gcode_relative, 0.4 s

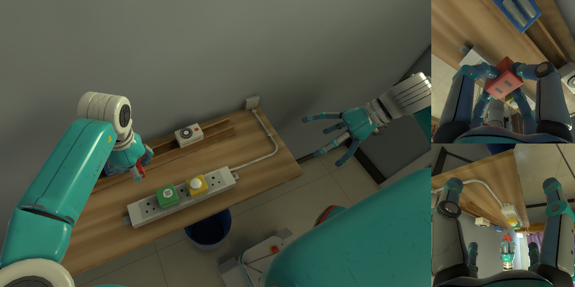R 315 -100 987, 22 57 -79, -45 78 43, 126, tips 0 -73 123, 72 0 123, 0 72 123, -72 0 123. L 467 363 977, 2 0 -100, 100 -3 2, 39, tips 0 25 122, 17 0 119, 0 -27 122, -20 0 121. Base. Camera 129 325 1551, 46 -26 -85, -45 -89 2

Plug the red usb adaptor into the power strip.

T2 G91 G1 X-47.4 Y-81.7 Z-0.4 A0.3 B0.0 C-0.8 S24.2
